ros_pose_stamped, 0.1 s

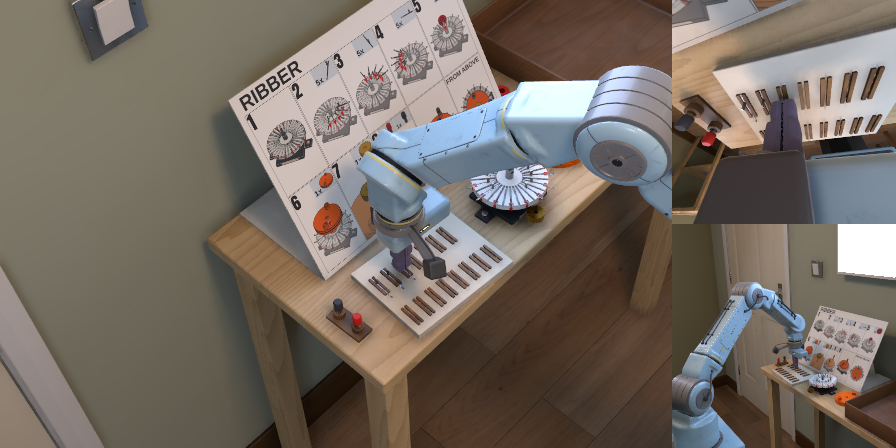R 610 212 794, 0 0 -100, -6 -100 0, 0. Camera 4 796 1887, 51 -40 -77, -69 -72 -8
pose: {position: {x: 0.6098, y: 0.2117, z: 0.7939}, orientation: {x: 1.000, y: -0.032, z: 0.000, w: 0.001}}
gripper: {position: 0.0002}

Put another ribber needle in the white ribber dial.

pose: {position: {x: 0.6085, y: 0.2030, z: 0.8278}, orientation: {x: 0.997, y: -0.073, z: 0.000, w: 0.001}}
gripper: {position: 0.0000}
